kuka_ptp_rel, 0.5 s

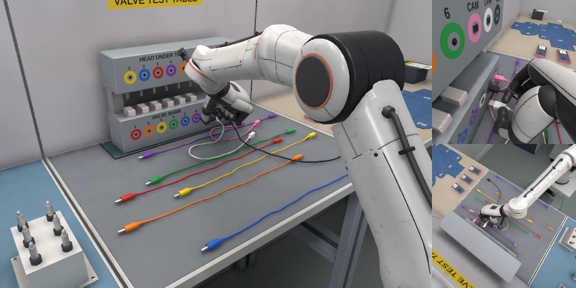R joints 4 37 70 -60 54 98, 869 -166 903, 48 5 -88, 14 -99 1, 1, tips 25 50 154, 26 80 157, 9 64 89, -15 61 79, -31 60 72. Torso joints 357. Base. Camera 37 313 1312, 77 -45 -45, -49 -87 1

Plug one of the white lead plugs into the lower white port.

PTP_REL {A1 -0.15, A2 3.11, A3 -5.10, A4 0.97, A5 3.13, A6 -2.14}
GRIP(0.0)
